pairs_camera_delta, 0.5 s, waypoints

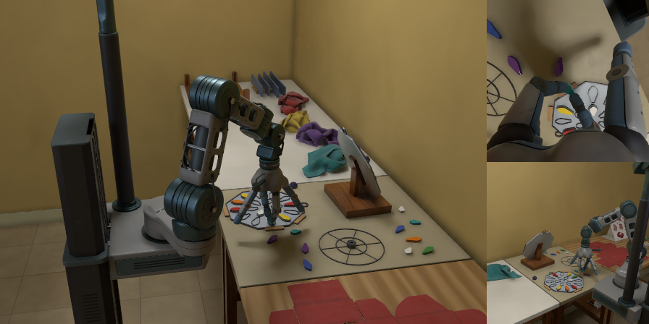R 82 161 1606, 3 93 38, -33 -35 88, 14, tips 0 -16 157, 107 0 152, 0 17 158, -103 0 154. Base. Camera 884, 0 -91 -42

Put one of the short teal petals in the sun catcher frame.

position x=+18 y=-27 z=+112 rotation rx=-3.1 ry=-21.5 rz=-10.5 grip=-14 thumb thumb_x=+0 thumb_y=+5 thumb_z=-2 index index_x=+3 index_y=+0 index_z=-1 middle middle_x=+0 middle_y=-10 middle_z=-5 ring ring_x=+6 ring_y=+0 ring_z=+2 | base forward=+0 left=+0 turn_left=+0.0
